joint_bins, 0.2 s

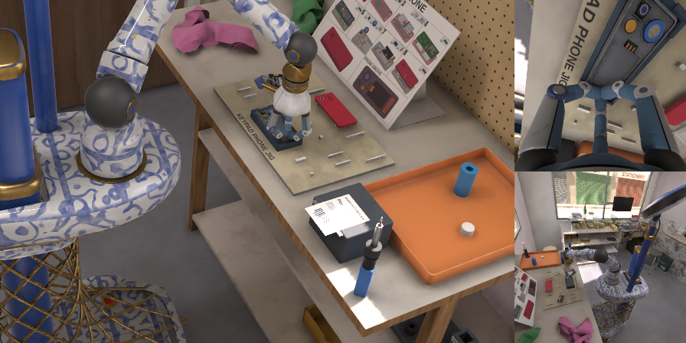R joints 132 -45 103 112 50 65 -57, 468 -57 34, 0 0 -100, 99 12 0, 0, tips 0 -5 133, 6 5 132, -6 4 133. Torso joints 547. Base. Camera -265 -1440 1351, 32 66 -68, 93 -35 10

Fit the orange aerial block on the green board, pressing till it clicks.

128 128 128 128 128 128 128 0 128 128 128 128 128 128 128 128 128 128 128 128 128
